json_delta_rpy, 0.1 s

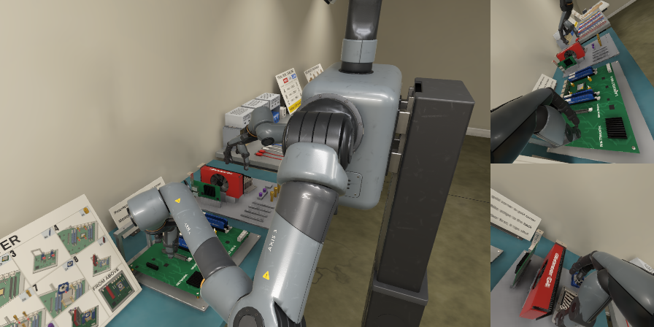R 473 -321 147, 1 0 -100, 95 -32 0, 72, tips 17 3 123, 28 91 125, 6 91 125, -13 40 67. L 432 171 117, 0 0 -100, -46 89 0, 0, tips 17 -36 124, 24 -56 125, 6 -44 75, -13 -40 67. Base. Camera -33 741 702, 37 -83 -43, -91 -41 0

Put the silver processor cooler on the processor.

{"right": {"position": {"x": 2.1, "y": -12.2, "z": -3.3}, "rotation": {"roll": 0.0, "pitch": 0.1, "yaw": 0.8}, "grip": 0.76}}
